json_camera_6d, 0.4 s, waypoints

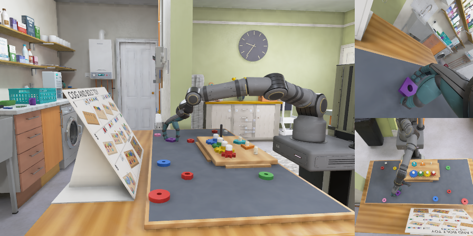R -26 88 1047, -1 99 14, -79 -9 61, 50, tips 13 9 105, 18 71 106, 4 72 105. Base. Camera 265, 1 -99 -14
{"arm": {"position": [-0.026, 0.088, 1.047], "rotation": [-0.616, 0.107, -0.780, -0.788, -0.095, 0.609], "gripper": 0.050, "thumb": [0.013, 0.009, 0.105], "index": [0.018, 0.071, 0.106], "middle": [0.004, 0.072, 0.105]}, "base": [0.000, 0.000, 0.000]}

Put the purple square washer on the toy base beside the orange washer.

{"arm": {"position": [-0.026, 0.089, 1.047], "rotation": [-0.616, 0.106, -0.780, -0.787, -0.094, 0.609], "gripper": 0.043, "thumb": [0.013, 0.012, 0.104], "index": [0.018, 0.067, 0.106], "middle": [0.003, 0.067, 0.105]}, "base": [0.000, 0.000, 0.000]}
